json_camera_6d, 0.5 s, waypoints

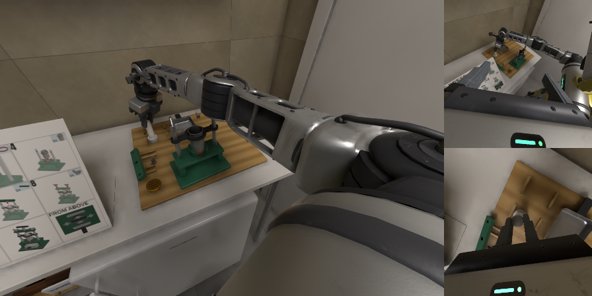R -292 -101 633, -32 59 74, 40 -62 67, 23. L -371 -74 -56, 45 -15 88, 86 35 -38, 110. Base. Head -42 43. Camera 466, 0 -73 -68
{"right": {"position": [-0.292, -0.101, 0.633], "rotation": [-0.858, -0.511, 0.043, 0.404, -0.622, 0.670], "gripper": 0.023}, "left": {"position": [-0.371, -0.074, -0.056], "rotation": [0.252, -0.926, -0.282, 0.858, 0.349, -0.378], "gripper": 0.110}, "base": [0.000, 0.000, 0.000], "head": [-0.732, 0.750]}

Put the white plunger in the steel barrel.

{"right": {"position": [-0.272, -0.123, 0.598], "rotation": [-0.865, -0.499, 0.043, 0.397, -0.629, 0.668], "gripper": 0.000}, "left": {"position": [-0.371, -0.075, -0.055], "rotation": [0.252, -0.926, -0.281, 0.858, 0.349, -0.378], "gripper": 0.110}, "base": [0.000, 0.000, 0.000], "head": [-0.723, 0.741]}
